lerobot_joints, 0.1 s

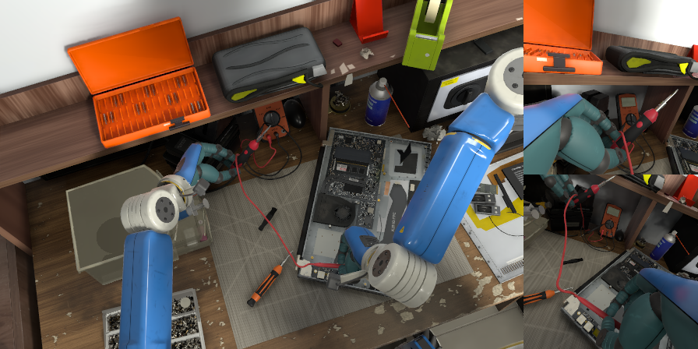R joints 93 27 -89 128 59 -93 160, 390 68 94, 2 32 -95, 85 -51 -15, 0, tips 18 36 106, 19 52 108, 7 45 62. L joints 42 53 -31 86 96 -49 26, 655 152 144, -13 -75 -65, -99 17 0, 10, tips 15 -33 124, 21 -59 125, 3 -58 126. Torso joints 506. Camera 169 279 990, 45 -17 -87, -48 -88 -7
{"right_j1.pos": 93.3, "right_j2.pos": 27.0, "right_j3.pos": -89.2, "right_j4.pos": 128.0, "right_j5.pos": 59.1, "right_j6.pos": -93.5, "right_j7.pos": 160.1, "right_grip.pos": 0, "right_thumb_x.pos": 17.7, "right_thumb_y.pos": 35.9, "right_thumb_z.pos": 106.4, "right_index_x.pos": 18.9, "right_index_y.pos": 52.3, "right_index_z.pos": 108.5, "right_middle_x.pos": 6.7, "right_middle_y.pos": 45.3, "right_middle_z.pos": 62.4, "left_j1.pos": 41.6, "left_j2.pos": 53.0, "left_j3.pos": -31.0, "left_j4.pos": 86.2, "left_j5.pos": 96.3, "left_j6.pos": -49.0, "left_j7.pos": 25.6, "left_grip.pos": 11, "left_thumb_x.pos": 15.3, "left_thumb_y.pos": -33.3, "left_thumb_z.pos": 124.2, "left_index_x.pos": 21.1, "left_index_y.pos": -59.1, "left_index_z.pos": 125.4, "left_middle_x.pos": 3.3, "left_middle_y.pos": -58.3, "left_middle_z.pos": 125.8, "t1.pos": 506.3}

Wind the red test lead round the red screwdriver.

{"right_j1.pos": 88.8, "right_j2.pos": 35.0, "right_j3.pos": -93.6, "right_j4.pos": 129.7, "right_j5.pos": 52.4, "right_j6.pos": -88.4, "right_j7.pos": 157.2, "right_grip.pos": 0, "right_thumb_x.pos": 18.8, "right_thumb_y.pos": 46.9, "right_thumb_z.pos": 100.4, "right_index_x.pos": 21.7, "right_index_y.pos": 40.4, "right_index_z.pos": 100.6, "right_middle_x.pos": 6.7, "right_middle_y.pos": 44.5, "right_middle_z.pos": 63.0, "left_j1.pos": 41.8, "left_j2.pos": 52.7, "left_j3.pos": -30.9, "left_j4.pos": 85.7, "left_j5.pos": 96.9, "left_j6.pos": -49.5, "left_j7.pos": 24.7, "left_grip.pos": 0, "left_thumb_x.pos": 17.8, "left_thumb_y.pos": -55.3, "left_thumb_z.pos": 116.1, "left_index_x.pos": 20.2, "left_index_y.pos": -44.2, "left_index_z.pos": 119.5, "left_middle_x.pos": 4.0, "left_middle_y.pos": -49.6, "left_middle_z.pos": 122.2, "t1.pos": 506.3}
